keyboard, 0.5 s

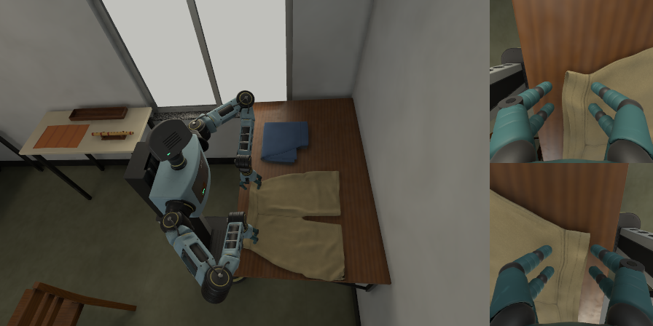R -161 1289 477, 7 100 0, -99 7 9, 54, tips 18 -35 131, 19 35 131, -19 35 131, -19 -35 131. L -135 1289 776, 7 100 0, 99 -7 -8, 55, tips 18 36 132, 19 -35 131, -19 -35 131, -19 35 131. Base. Camera 1326, -11 81 58, 99 13 0

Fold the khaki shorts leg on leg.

R> r35 w1 q2 L> r34 w1 e2
